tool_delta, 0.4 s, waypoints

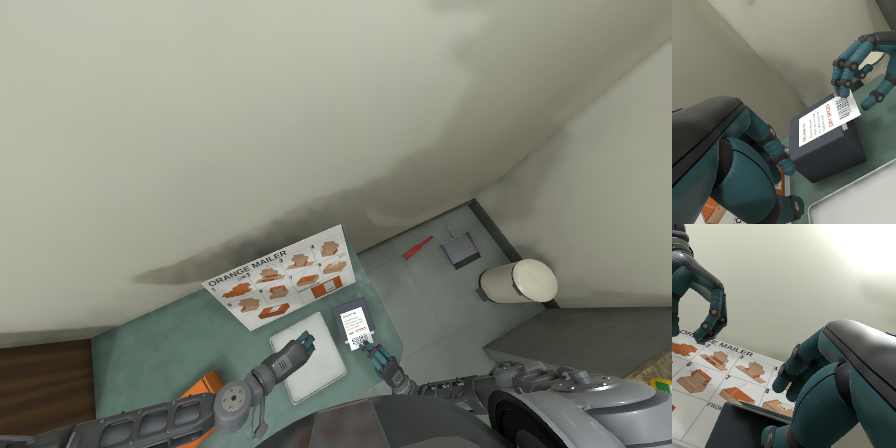R 92 815 -111, -68 31 67, -10 -94 33, 32, tips 15 23 124, 23 70 125, 6 70 125, -10 40 66. L -95 737 -99, 13 97 22, -82 24 -53, 20, tips 15 -29 124, 21 -64 125, 4 -65 125, -12 -65 122. Base. Head -12 69. Camera 1714, 0 93 36, 100 0 0

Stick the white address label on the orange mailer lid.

R497502507499500500501t500500500i500500500m500500500r500501500 L500500500500500500501t500500500i500500500m500499500r500500500 B500500500
